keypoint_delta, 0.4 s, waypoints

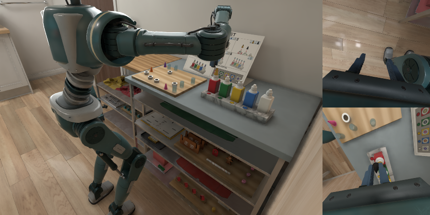R 254 274 845, 0 100 0, 78 0 62, 16. L -450 847 1082, 0 100 -1, 71 -1 -71, 61. Base. Camera 1309, 1 53 85, 100 -1 0

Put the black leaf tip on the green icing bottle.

R556505454504500503497500497 L500500500
